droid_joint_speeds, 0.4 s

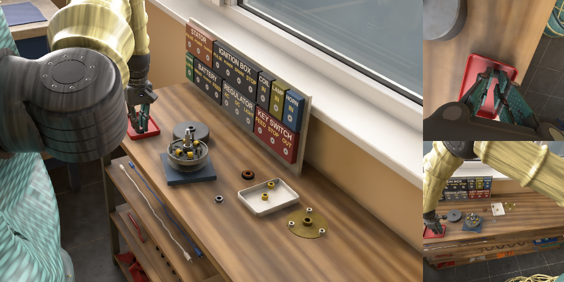R joints 108 0 2 79 -3 -29 -24, 841 -197 34, 0 1 -100, -47 88 1, 14. Torso joints 770. Base. Camera -564 -397 898, 84 -2 -55, -1 -100 2

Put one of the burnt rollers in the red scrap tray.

[0.00, -0.02, -0.02, 0.00, 0.00, 0.00, 0.01, 0.80, 0.000, 0.000, 0.000, 0.000]
